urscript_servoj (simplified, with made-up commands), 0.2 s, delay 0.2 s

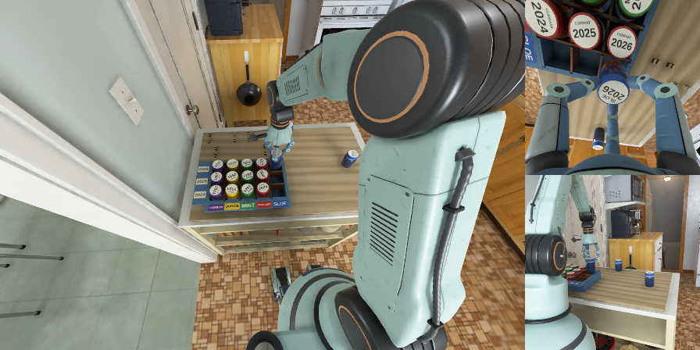R joints -14 23 100 -3 50 31, 470 119 150, 0 0 -100, 96 -27 0, 41, tips 0 -28 146, 26 16 146, -23 14 146. Torso joints 278. Base. Head -4 58. Camera 41 205 684, 53 -4 -85, -7 -100 0
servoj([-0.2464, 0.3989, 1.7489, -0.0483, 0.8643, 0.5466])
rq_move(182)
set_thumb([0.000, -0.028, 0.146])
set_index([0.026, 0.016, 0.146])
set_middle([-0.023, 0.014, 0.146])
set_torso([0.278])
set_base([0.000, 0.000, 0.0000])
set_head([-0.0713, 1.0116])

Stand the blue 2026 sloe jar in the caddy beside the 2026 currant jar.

servoj([-0.2402, 0.4063, 1.7627, -0.0372, 0.8400, 0.5339])
rq_move(209)
set_thumb([0.000, -0.006, 0.137])
set_index([-0.001, -0.002, 0.132])
set_middle([0.001, 0.000, 0.133])
set_head([-0.0729, 1.0098])
